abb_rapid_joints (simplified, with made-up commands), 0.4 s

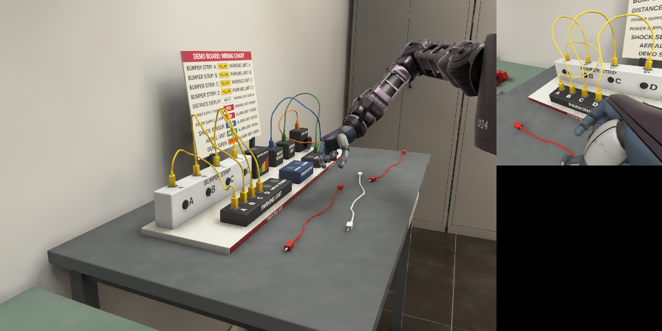R joints 46 100 -79 138 23 -18 118, 363 -236 131, 16 69 -71, 95 -31 -9, 16, tips 13 19 104, 13 59 105, 5 37 62, -8 34 55, -18 33 50. Torso joints 671. Base. Camera 635 744 396, -6 -96 -26, -100 7 -1
MoveAbsJ [46.1,99.9,-79.1,138.0,23.3,-18.3,117.6], v10, fine, tool0;
g_MoveTo 16.1;
Set_thumb [12.8,19.4,104.5];
Set_index [13.0,59.4,105.2];
Set_middle [4.8,36.7,61.9];
Set_ring [-8.3,34.1,55.2];
Set_little [-18.1,32.9,50.0];
Set_torso [671.4];
Set_base [0.0,0.0,0.0];

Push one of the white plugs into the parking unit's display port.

MoveAbsJ [46.4,99.8,-79.2,138.9,22.8,-19.5,118.1], v40, fine, tool0;
g_MoveTo 16.2;
Set_thumb [13.3,19.5,104.3];
Set_index [12.9,58.8,105.2];
Set_middle [4.7,36.9,62.2];
Set_ring [-8.3,34.1,55.3];
Set_little [-17.9,33.0,50.0];
Set_base [-9.0,16.9,0.0];
